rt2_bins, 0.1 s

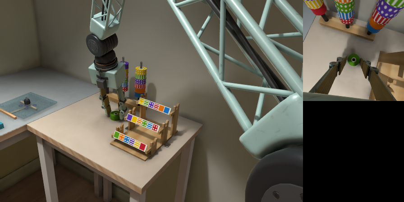R 765 -502 39, 5 -26 -97, -98 -19 0, 60. Base. Camera 100 252 596, 48 -76 -44, -83 -56 7

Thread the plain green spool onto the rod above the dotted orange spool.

0 128 128 127 128 128 128 168 128 128 128
